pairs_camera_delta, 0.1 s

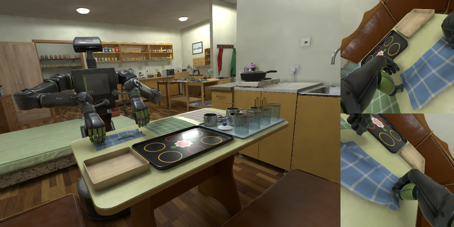R -337 130 874, 7 97 22, 66 12 -74, 0, tips 15 45 124, 21 52 126, 4 47 125, -13 47 122, -28 49 109. L -169 53 957, 7 97 23, -47 -17 86, 42, tips 14 -18 124, 21 -75 125, 4 -75 125, -12 -76 122, -28 -78 109. Base. Camera 328, -7 -97 -23

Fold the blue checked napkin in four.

R: position x=+0 y=-2 z=+0 thumb thumb_x=+2 thumb_y=+14 thumb_z=-6 index index_x=-1 index_y=-12 index_z=-4 middle middle_x=+0 middle_y=-5 middle_z=-2 ring ring_x=+0 ring_y=+0 ring_z=+0 little little_x=+0 little_y=+0 little_z=+0 | L: position x=-1 y=+0 z=+2 grip=-3 thumb thumb_x=+1 thumb_y=-3 thumb_z=+0 index index_x=+0 index_y=+2 index_z=+0 middle middle_x=+0 middle_y=+1 middle_z=+0 ring ring_x=+0 ring_y=+2 ring_z=+0 little little_x=+0 little_y=+2 little_z=+0 | base forward=+0 left=+0 turn_left=+0.0
